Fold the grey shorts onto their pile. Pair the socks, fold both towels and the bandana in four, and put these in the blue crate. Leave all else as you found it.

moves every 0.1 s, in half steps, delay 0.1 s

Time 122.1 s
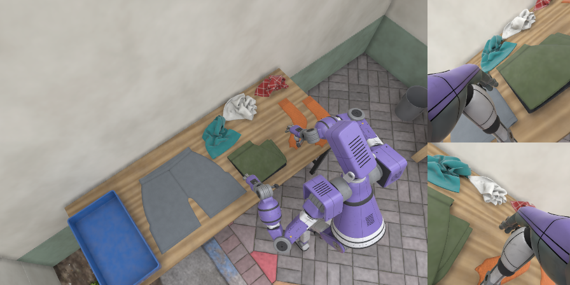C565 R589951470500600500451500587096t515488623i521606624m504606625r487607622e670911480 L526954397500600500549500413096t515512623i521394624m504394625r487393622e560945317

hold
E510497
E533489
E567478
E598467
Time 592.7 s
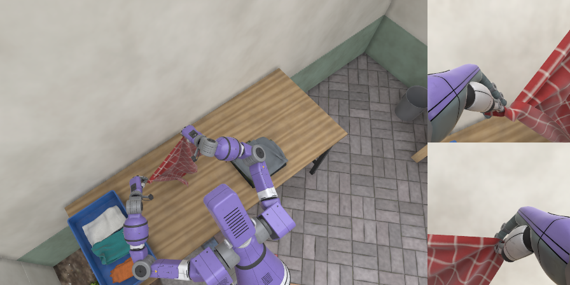C565 R438865433475591533439459567000t516552620i523557626m503553625r487549622e522880412 L381908389524588542550526417000t514452624i522445627m501448626r487453622e389905283

R501484463 L534550491500500480500e503516472
R502486464502500501500 L538550494500500480500
R502488464 L539550495500502480500
R502492464 L541548496499502482500
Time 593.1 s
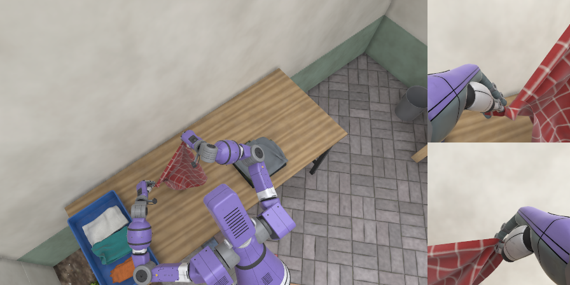C565 R438862425474591533439458567000t516552620i523557626m503553625r487548622e520877411 L389919387536583543553520417000t514452624i522444627m501448626r487453622e390910277

R502496464 L542546497501500483500
R503498467e500490497 L542544497501500483500
R503498467502498501500 L544544498502500481500
R503498467 L544542501501500483500
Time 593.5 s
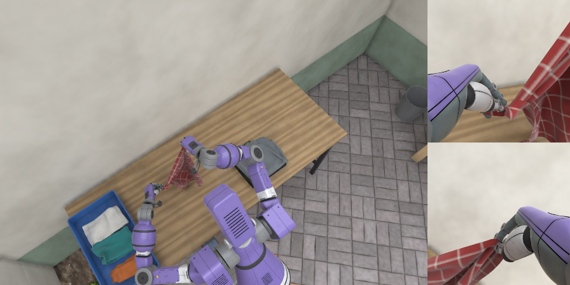C565 R438861417474591534439458567000t515552620i523556626m503553625r487548622e519875410 L398928387547577543555513417000t514452624i522444627m501447626r487453622e391914273

R502500471500500500500 L540536503499500484500
R501500476 L536530502501500486500
R502500481 L526524502500500490500
R501498486e504488498 L519518502500500493500
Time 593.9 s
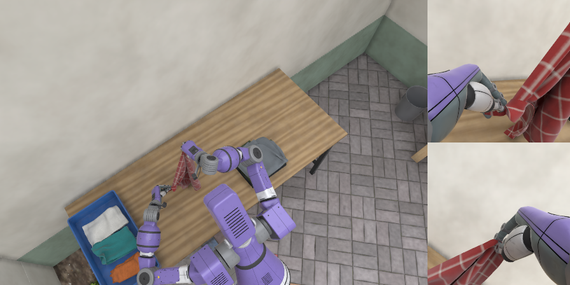C565 R439861411474590534438457566000t515552620i523556626m503553625r487548622e518874409 L407935387555571543556507417000t514452624i522445627m501447626r487453622e392919272

Re510488500 L512508501
hold
hold
hold
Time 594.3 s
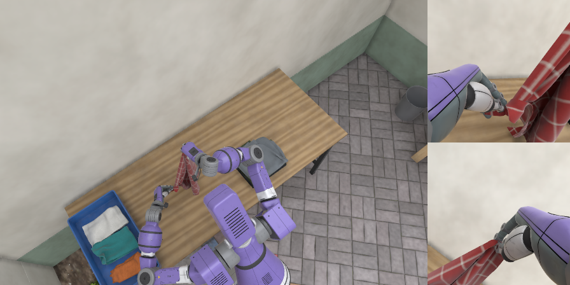C565 R439861410474590534438457566000t515552620i523556626m503553625r487548622e519873409 L409936387557570544556506417000t514452624i522445627m501447626r487453622e393920272

hold
L500502500
hold
hold
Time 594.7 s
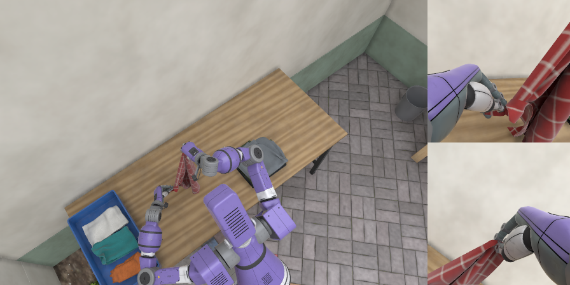C565 R439861410474590534438457566000t515553620i523556626m503553625r487548622e519873409 L409937387557570544556506417000t514452624i522445627m501447626r487453622e393920272

hold
L500500500
Lt507462477i496528486
Lt505472485i497521490m503509494r500497500
L500500500t503490495i498513495m503506497
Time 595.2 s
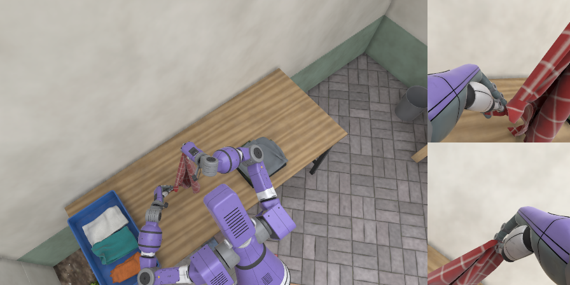C565 R439861410474590534438457566000t515553620i523556626m503553625r487548622e519873409 L409936388557570544556506417000t514452624i522445627m501447626r487453622e393920272

L500500500500502500500t501509500i498500498m502498499r500492500
L498500499t501506501i498505499m502502499r500497500
Lt502511500i498499498m501497498r500493500
L498500499i499501499m501499499r500497500
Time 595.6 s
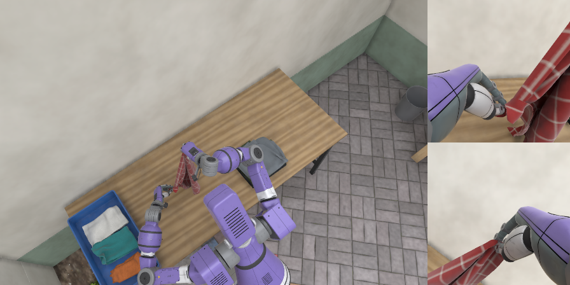C565 R439861410474590534438457566000t515553620i523556626m503553625r487548622e519873409 L409936387557570543555506417000t514457624i521444626m504446626r487447622e393920272

L498500499t501512499i500493498m501492499r500492500
L498498499t500503500i500496500m500497500r500498500
L497498498t500505500i501492500m500493500r500493500
L494498495
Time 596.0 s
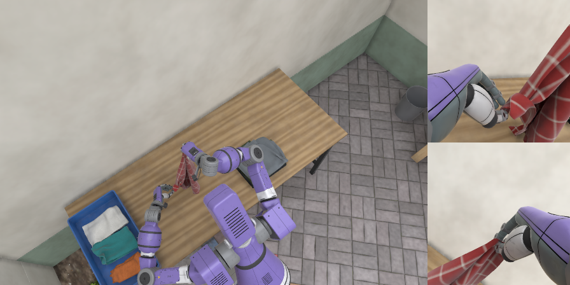C565 R439861410474590534438457566000t515553620i523556626m503553625r487548622e519873409 L409936387557570543555506417012t516468624i521442625m505441625r487441622e393920272

L484498488t499508500i500490500m500490500r500490500
L476496482t500510500i500489500m500489500r500489500
L473496479
L473496479t500501500i500499500m500499500r500499500
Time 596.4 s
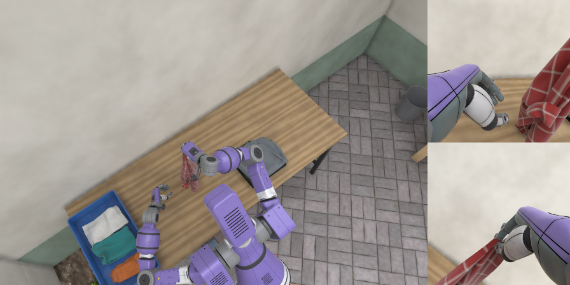C565 R439861410474590534438457566000t515553620i523556626m503553625r487548622e519873409 L406936385557570543555506417027t515474624i521432625m504432625r487432622e393919269

L476496482t500504500i500497500m500496500r500496500
L484496488i500497500
L492498494
hold
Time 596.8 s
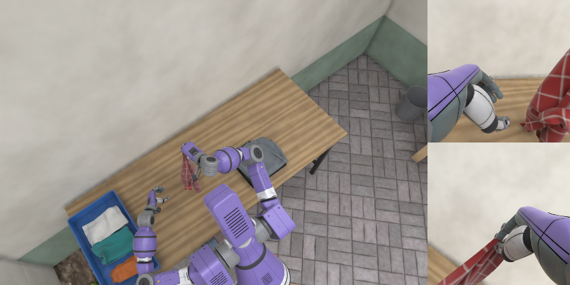C565 R439861410474590534438457566000t515553620i523556626m503553625r487548622e519873409 L401935381557570543555506417038t515480624i521427625m504426625r487426622e393917266

hold
hold
hold
hold
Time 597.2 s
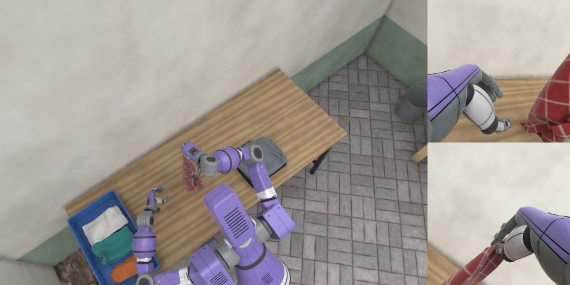C565 R439861410474590534438457566000t515553620i523556626m503553625r487548622e519873409 L400935381557570543555506417041t515481624i521425625m504425625r487424622e393917266

hold
hold
hold
hold
